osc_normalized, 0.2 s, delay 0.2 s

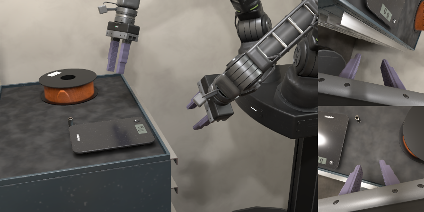R 616 -46 236, 28 21 -94, 43 -90 -8, 42. L 448 241 174, 18 -70 -69, 8 -69 72, 50. Camera 815 1257 665, -23 -89 -39, -97 26 -2

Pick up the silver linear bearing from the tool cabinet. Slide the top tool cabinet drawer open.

[0.206, 0.109, -0.095, 0.057, -0.089, 0.109, 0.23, 0.039, 0.042, -0.161, -0.233, -0.035, 0.045, 0.10]
